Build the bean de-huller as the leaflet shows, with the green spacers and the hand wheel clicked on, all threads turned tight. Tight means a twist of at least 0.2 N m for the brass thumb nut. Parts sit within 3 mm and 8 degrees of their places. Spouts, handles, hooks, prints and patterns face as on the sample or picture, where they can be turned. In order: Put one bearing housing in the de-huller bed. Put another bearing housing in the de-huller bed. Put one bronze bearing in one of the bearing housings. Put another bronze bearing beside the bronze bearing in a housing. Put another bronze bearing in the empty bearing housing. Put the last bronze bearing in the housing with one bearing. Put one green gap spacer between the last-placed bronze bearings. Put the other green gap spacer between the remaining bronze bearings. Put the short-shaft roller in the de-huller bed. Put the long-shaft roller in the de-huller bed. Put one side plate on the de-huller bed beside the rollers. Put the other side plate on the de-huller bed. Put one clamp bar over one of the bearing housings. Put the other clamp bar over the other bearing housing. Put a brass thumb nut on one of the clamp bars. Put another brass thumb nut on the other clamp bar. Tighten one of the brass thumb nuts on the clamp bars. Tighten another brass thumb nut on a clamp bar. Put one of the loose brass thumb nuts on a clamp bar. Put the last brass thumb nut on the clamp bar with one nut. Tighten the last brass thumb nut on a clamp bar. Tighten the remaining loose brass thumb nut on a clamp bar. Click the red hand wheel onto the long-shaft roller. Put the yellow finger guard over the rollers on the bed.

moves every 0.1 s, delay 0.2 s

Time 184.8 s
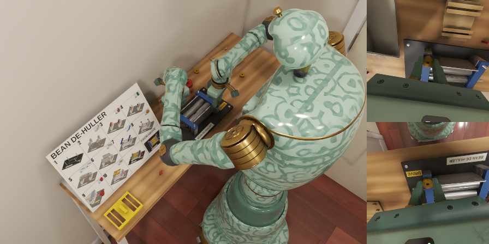C556 R536802477500600501439501421023e589741523 L492803463500600500575500566023e491763392

R501500500500556500500 L500499499500557500500
R501500500500556500500 L500499499500557500500
R500500500500557500500 L500499499500557500500e502501500
R500500500500557500500 L500499499500557500500
R500500500500557500500 L500499499500557500500
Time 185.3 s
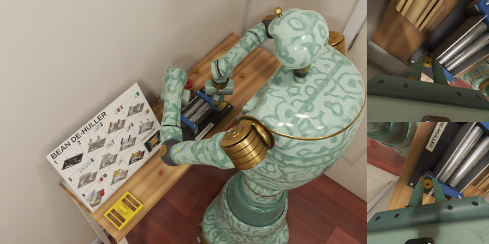C556 R536802477500600501400500508023e588739524 L492803463500600500596500473023e492763392

R500500500500557500500 L500499499500557500500e501502500
R500500500500556500500 L499499500501556500500
R500500500500557500500 L499499500501557500500
R500500500500557500500 L499499500501557501500e501501500
R500500500500556500500 L499499500500556501500
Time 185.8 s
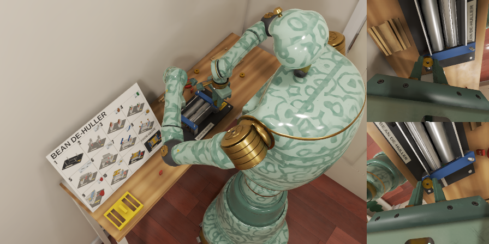C556 R536802477500600501457499590023e587737525 L492803463501600500525500403023e493764392

R500500500500556500500e499499500 L499499500500556501500
R500500500500557500500 L499499500500557500500
R500500500500556500500 L499499500501556500500e503502500
R500500501500556500500 L499499500501556500500
R500500501500553500500 L500499500501553501500
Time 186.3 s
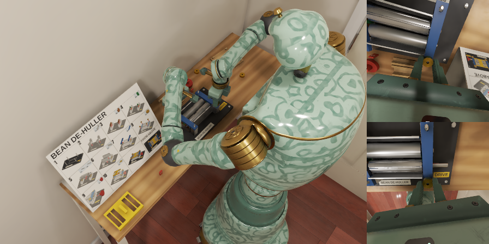C556 R536802476500600501557499582023e586736525 L492803463501600500428500430023e493764392

R500500501500534500500 L500499500500534501500
L500499500500512500500
R500500501501502500500 L500499500500502500500
hold
hold
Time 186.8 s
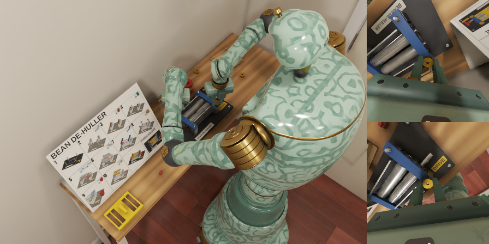C556 R536802476500600500597500525023e586734525 L492803463500600500400500494023e493764392

R500500501500497500510 L500499500500497500510
R500500501500490500508 L500499500500491500508
R500500501500472500500 L500499500500472500500e502501501
R501499500500454500500 L500500500500454500500
R501499499500445500500e502506499 L501500500500446500500
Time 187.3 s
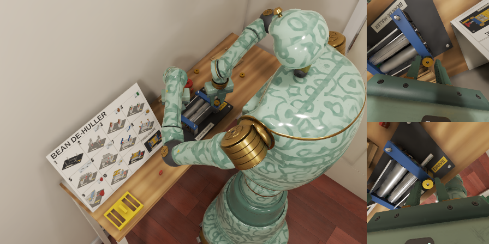C556 R536802477500600501595499530031e586734525 L492803463500600500401500489031e493764392

R500500499500444500500 L500499500500445500500
R500500500500444500500 L500499500500443500500e500499500
R500499500500444500500 L500499500500443500500
R500499499500444500500 L501500499500444500500
R500500499500443500500 L501500499500443500500e499500500
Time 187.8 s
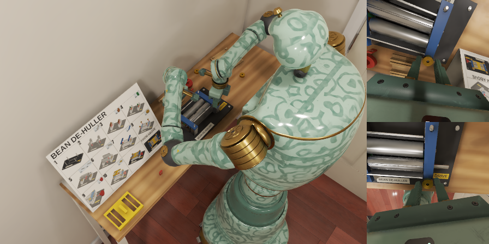C556 R536802477501600501541499591031e587736525 L491802463500600500442500419031e493764392

R500500500500443500500 L500500500500443499500
R501500500500444500500e502506499 L500500500500444499500
R501499500500444500500 L500499500499444500500
R500499500500444500500 L501499499499444500500e500500501
R500499500500444500500 L500499499500444500500
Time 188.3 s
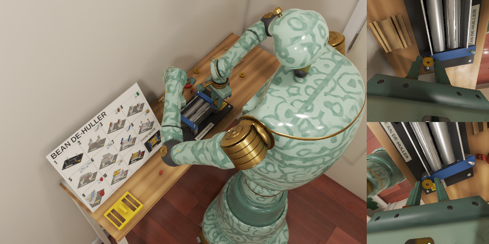C556 R536802477501600501433500574031e587738524 L492803463500600501551500414031e492764392

R500500499500444500500 L501500500500444500500
R500500499500444501500e503506498 L500500500500444500500e500499500
R500500500500444501500 L500500500500444500500
R501499500500443500500 L501499500500443500500
R501499500500446500500 L500499499500446500500e499499500
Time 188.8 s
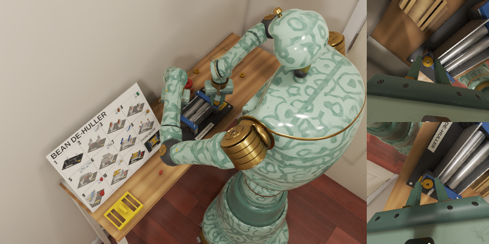C556 R536802476501600501402501481031e588740524 L492803463500600500600500500031e491763392

R500500500500458500500 L500499500500458500500
R500500500500472500488 L501500500500472500488
R500499500500497500500 L501499500500497500500
R500499500500520500500e501502500 L500499500501519499500
R500499500500539500500 L500499500501538499500
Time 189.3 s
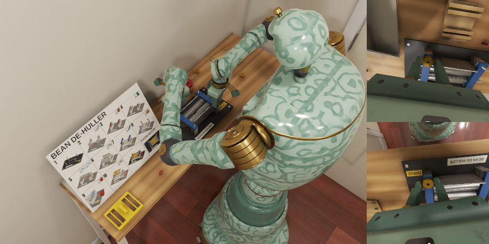C556 R536802477501600501449501414027e589741523 L492803463499600500567501575023e491762392

R500499500501550500500 L500499499500551500500e503502500
R500499500501556500500 L500499499500557501500
R500499500501557500500 L500499499500557501500
R500499500500556500500 L500499499500556500500e501501501
R500499500500557500500 L500499500500557500500
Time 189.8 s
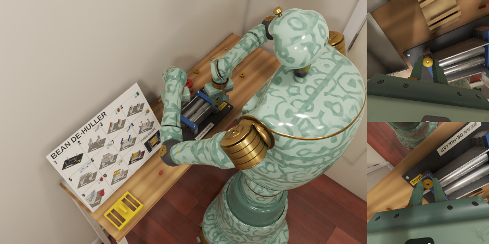C556 R536802477501600501405501467023e588740523 L492803463500600500599500513023e492763392

R500499500500557500500 L500499500500557501500
R500499500501557500500 L500499500500557501500e502501501
R500499500501556500500 L500499499500556500500
R500499500500556500500 L500499500500556500500
R500499500500557500500e500499501 L500499500500557500500e502502500
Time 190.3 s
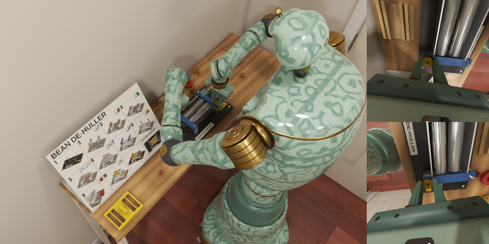C556 R536802477501600501425500566023e587738524 L492803463500600500561500421023e492763392

R500500500501556500500 L499499500501556500500
R500500500501557500500 L499499500501557500500
R500500500501557500500 L499499500501557500500e501501500
R500500500500557500500 L499499500500557501500
R500500500500557500500 L500499500501557501500
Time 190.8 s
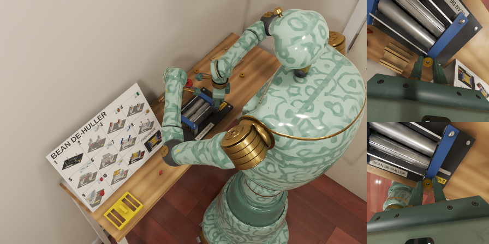C556 R536802476501600501518499598023e586736525 L492803463501600500463500407023e493764392

R500500500501556500500 L500499500501556500500e502501500
R500500500501553500500 L500499500500553500500
R500500500500534500500 L500499500500534500500
hold
hold
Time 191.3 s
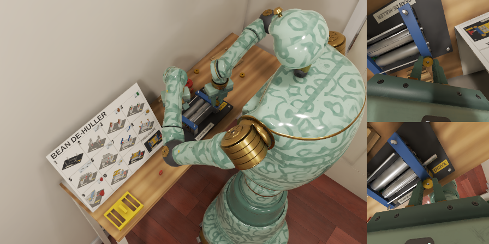C556 R536802476501600501594499535023e585734525 L492803463500600500401500484023e493764392

L500499500500500500500
R500500501500500500510 L500499500500500500510
R500499501500497500508 L500499500500497500508
R501499500500491500500 L500500500500491500500
R501499499500474500500e502505499 L500500500500474500500
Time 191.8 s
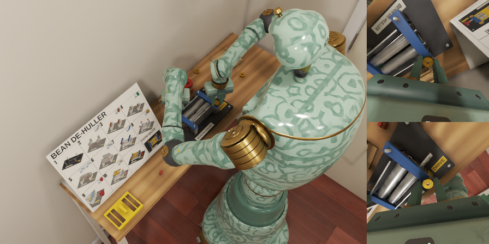C556 R536802477501600501597499525033e585734525 L492803463500600500400500495033e493764392

R500500499500456500500 L500500500500456500500e501501500
R500500500500448500500 L501500500500448500500
R500500500500446500500 L501500499500446500500
R500499499500446500500 L500499499500446500500e499500500
R500499499500447500500 L500499500500447500500
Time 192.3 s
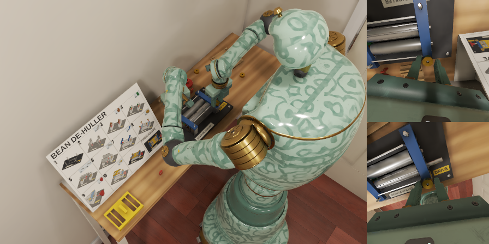C556 R536802477501600501569499573031e586735525 L492803463500600500419500442031e493764392

R501500500500446500500 L501499500500446500500
R501500500500446500500 L500499500500446500500e500499500
R500499500500446500500 L500500499500446500500
R500499499500447500500e503506499 L501500499500447500500
R500500500500446500500 L500500500500446500500
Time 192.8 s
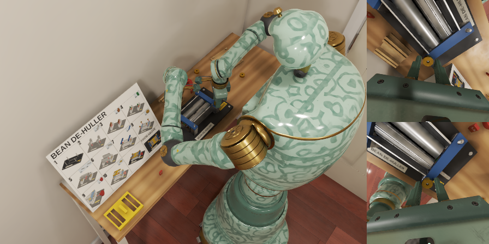C556 R536802477501600501485499599031e587737525 L492802463500600501495501400031e492764392

R500500500500446500500 L500500500500446499500e500499501
R500500500500446500500 L500499500500446499500
R501500499500446500500 L501499499500446500500
R501499500500447500500 L500500499499447500500e499500501
R500499500500448500500 L500500500500448499500
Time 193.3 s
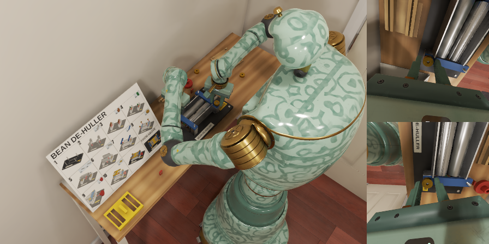C556 R536802477501600501405500532031e588739524 L492802463500600501587500450031e492763392

R500499500500458500500 L501499500500458500500
R500499499500473500483e501504498 L500499500500473500483
R500500499500497500500 L501499500500497500500
R501500500500519500500 L500500500500519500500
R500500500500536500500 L500500500500536500500e503502500
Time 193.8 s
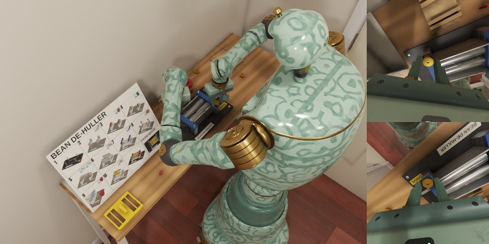C556 R536802477501600501411501454024e588740524 L492802463500600500596500528024e491763392

R500500500500545500500 L500500500500545500500
R500500500500548500500 L500500500500548500500
R500500500500548500500 L500500500500548500500e502502500
R500500500500550500500 L500500500500549500500
R500500500500550500500 L500500500500549500500
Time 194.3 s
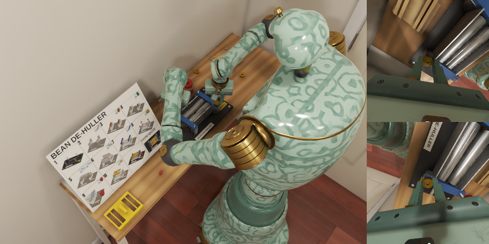C556 R536802477501600501401500515024e588739524 L492802463500600500594500466024e492763392

R500501500501549500500 L500500500500550500500e502502500
R500501500501548500500 L500500500500549500500
R500501500500549500500 L500500500500549500500
R500500500500549500500 L500500500500549500500e501501500
R500500500500549500500 L500500500501549500500
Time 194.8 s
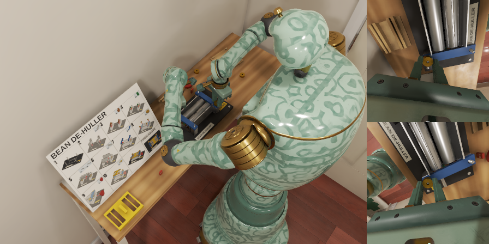C556 R536802477501600501443499582024e587737524 L492803463500600500539500408024e492764392

R500500500500550500500e500500500 L500500500501550500500
R500500500500550500500 L500500500500550500500
R500500500500548500500 L500500500500548500500e503502501
R500500500500531501500 L500499500500531500500
L501499499
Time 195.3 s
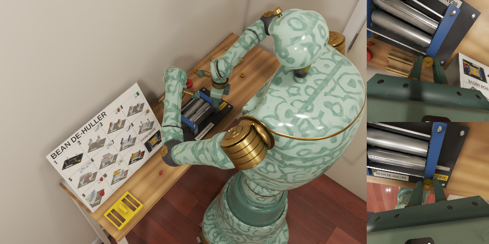C556 R536802476501600501537499593025e586736525 L492803463500600500445500416025e492764392

R501500500500503500500
hold
hold
R501500500501521500500 L500499499500522500500
R501500500501539500500 L500499499500539500500
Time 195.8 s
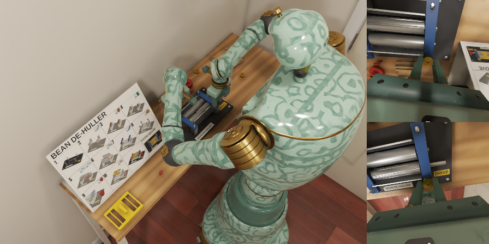C556 R536802476501600500561499579024e586735525 L492803463500600500425500434024e493764392

R500500500500530500500 L500499500500530500500
hold
R500500500500504500500
hold
hold
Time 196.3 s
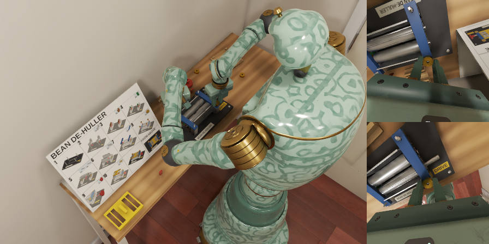C556 R536802476501600501585499552024e586735525 L492803463501600500406500466024e493764392

R500500500500517500500
R500500500500530500500
R501500500500523500500
hold
hold
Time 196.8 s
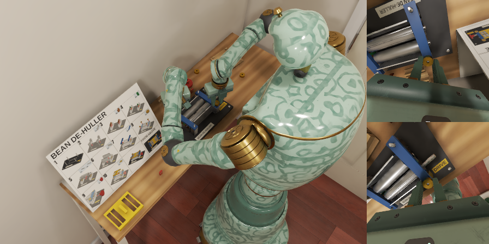C556 R536802477501600501595499532025e585734525 L492803463501600500406500466024e493764392

hold
R500500500500501500510 L500500500500501500510
R500500500500501500507 L500500500500501500508
hold
hold
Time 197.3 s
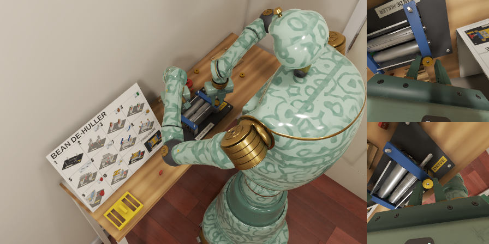C556 R536802477501600501597499525034e585734525 L492803463500600500406500467034e493764392

R502494501500499500500 L500493498
R503483504500498500500 L500482497
R509482515500497500508 L496474488500498501508
R519491531500495500500 L490470473500496500500e466474475
R526503542501493500500 L485476459500495500500e465475461
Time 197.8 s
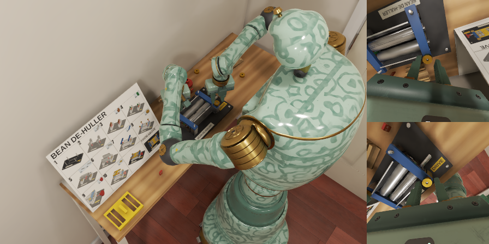C556 R537798478500600500596500526031e586732526 L491798462500600500406500467032e491762392

R529511546501492500500 L482486450499494499500
R530516545500491499500 L481496447499494499500
R529517545500491499500 L480499446500494499500
R529517545501491500500 L480500446499494500500e499494445
R529517546501491500500 L481500447499494500500e503493447
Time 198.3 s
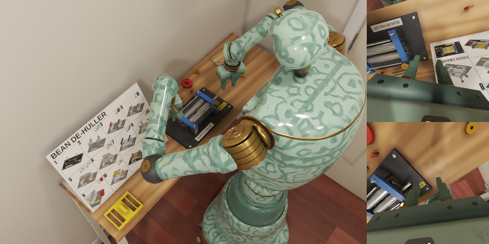C556 R550801498500600500593499538039e608730534 L483789442500600500409500459040e477753372

R529517545500491499500 L483500453499495500500
R528517544500492499500 L487501464
R524514538500493500500 L491501478499498500500
R519511530500495500500
R512507519501497500500 L499500497500500500500
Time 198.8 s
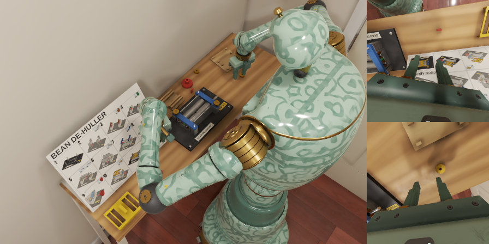C556 R566811524501600500585499553039e629729534 L474790416500600500413500451040e478749346

hold
R501500501
hold
hold
hold
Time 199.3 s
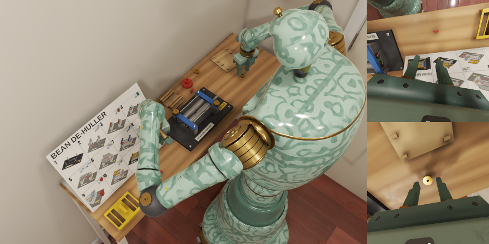C556 R571813530501600501583499556039e635728534 L473790414500600500413500450040e479748343

hold
L501500500
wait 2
L500500500
hold
R500501499
R500508499
R500515500
R500513500
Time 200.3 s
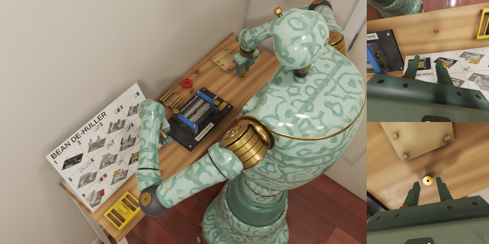C556 R571814530501600501583499556039e635728534 L473790415500600500413500450040e479749344

R501507500
hold
hold
R500499500500500500480
hold
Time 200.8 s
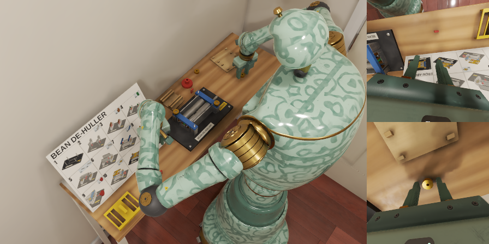C556 R571819531501600501583499556039e633730533 L473790415500600500413500450040e479749344

hold
hold
R500500499500500500494
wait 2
R500485500
R499469498
R495455493
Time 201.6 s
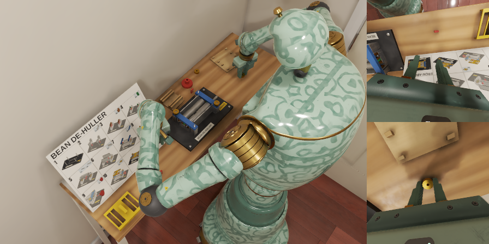C556 R571818530501600501583499556025e633730533 L473790415500600500413500450040e479749344

R489449486
R480454473
R473467461
R467482452
R464494448
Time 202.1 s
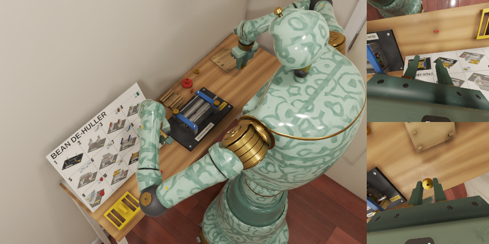C556 R564795522501600501583499556025e633723535 L473790415500600500413500450040e479749344

R464499447499500501500
R464499447
R465499447
R465499447
R464499447
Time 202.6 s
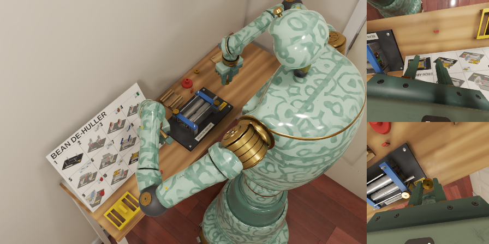C556 R545793495501600501583499556025e606726535 L473790415500600500413500450040e479749344

R464499447
R465499447
R465499448
R465500448e457506459
R467503450
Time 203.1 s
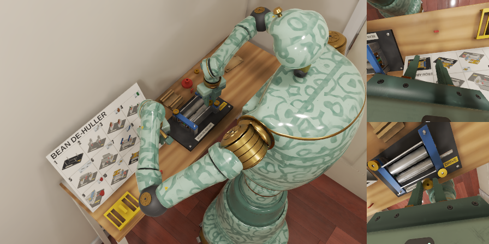C556 R526793467501600501583498556025e575728521 L473790415500600500413500450040e479749344

R475510463499500501500
R485514477
R493510491
R498504498
hold
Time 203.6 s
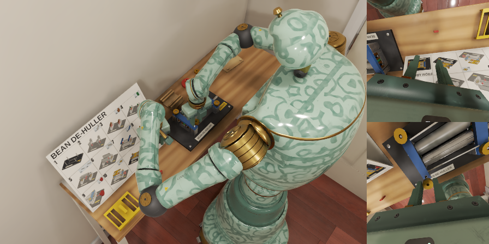C556 R512797448501600501583499556025e558732502 L473790415500600500413500450040e479749344

hold
R499502501
R499504502
R500505502
R500505501
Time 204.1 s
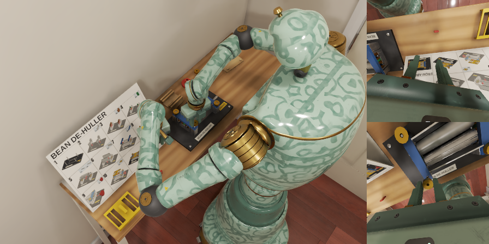C556 R512798448501600501583499556025e558733501 L473790415500600500413500450040e479749344

R500504500
R500504500
R501505500
R501504499
R501502499
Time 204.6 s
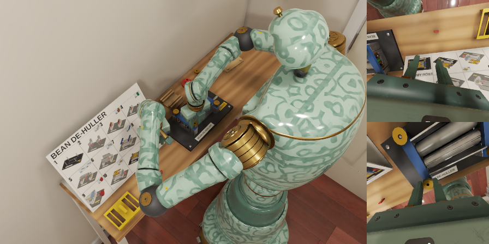C556 R511801449501600501583499556025e558734500 L473790415500600500413500450040e479749344

hold
hold
R501499499
R501499499499500500510
R501499499500500500507
R501499499500500500500
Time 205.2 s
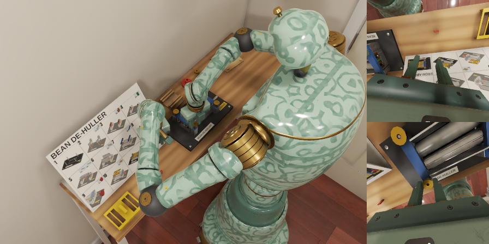C556 R511802449500600501583499556025e558735500 L473790415500600500413500450040e479749344

hold
R500498501
R503488504
R508478510500499500500
R519478523500497500503
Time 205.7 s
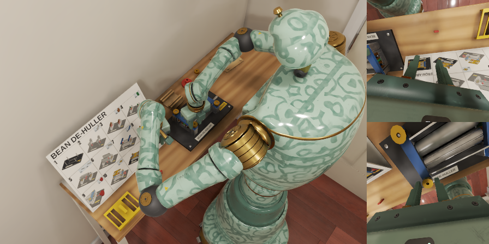C556 R512802448501600500583499556032e558735500 L473790415500600500413500450040e479749343

R529485537500496500500
R533494547500496500500e538497541
R531501551500496499500e544503538
R522508555500495499500
R510512557501495499500
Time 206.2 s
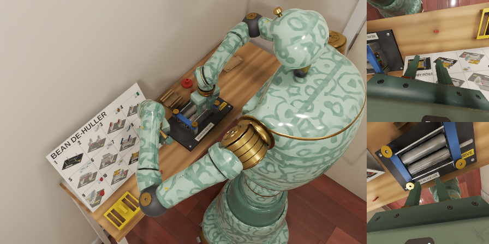C556 R522793463500600500580500560035e569729516 L473790415500600500413500450040e479749343

R502515559501495499500
R496517558501495499500
R490517556500495500500
R487518555500495500500
R485519555501495500500
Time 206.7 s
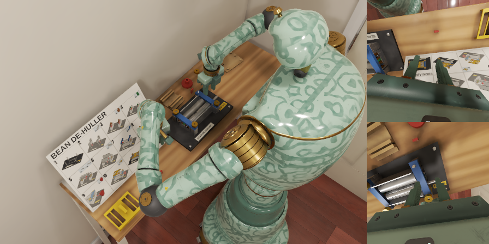C556 R528799493501600500574499567035e588732527 L473790415500600500413500450040e479749343

R484519554501496500500
R483519554501496500500
R484518551500496501500
R487514540500497501500
R491510529501498501500
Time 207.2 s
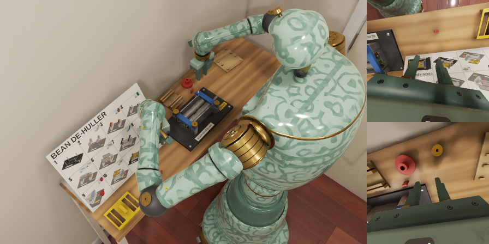C556 R521808519501600500569499573035e588736526 L473790415500600500413500450040e479749344

R495505515
R498502504
R499500501500500500500
hold
hold
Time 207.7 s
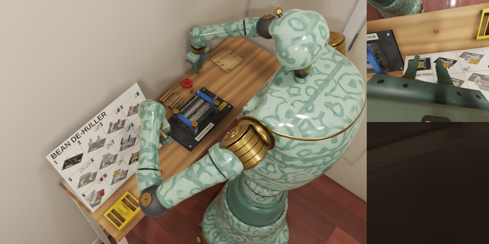C556 R516813535500600500565500576035e584738522 L473790415500600500413500450040e479749344

hold
hold
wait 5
R499501501504500504505
R499501503507500508500
R500500503508500510500
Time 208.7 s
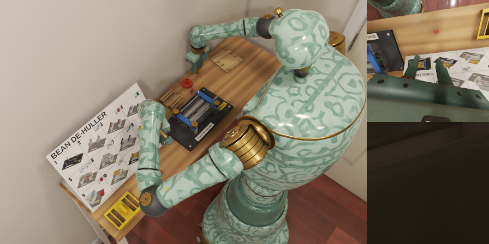C556 R516813535500600500566500576035e584738522 L473790415500600500413500450040e479749344

R500499503508499510500
R499499503509499510500
R498500503508500509500
R499500501505500506500
hold
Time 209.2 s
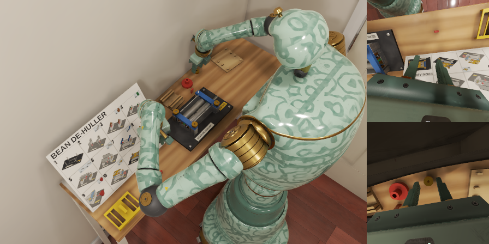C556 R516813537484598514565499576040e593739526 L473790415500600500413500450040e479749344

hold
R500499500
R500500500
R501506499
R502512498499501500500
R502511498
